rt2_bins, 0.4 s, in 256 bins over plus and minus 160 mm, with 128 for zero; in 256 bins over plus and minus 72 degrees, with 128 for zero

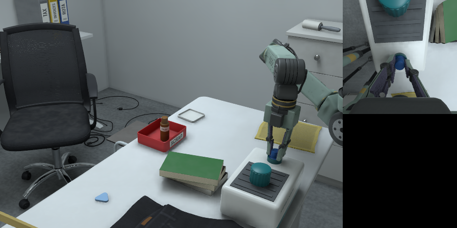R 397 193 135, 0 0 -100, 100 -4 0, 22. Base. Camera 158 1101 694, 50 -74 -45, -83 -56 1

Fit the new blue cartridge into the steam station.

0 128 128 128 128 128 128 175 128 128 128
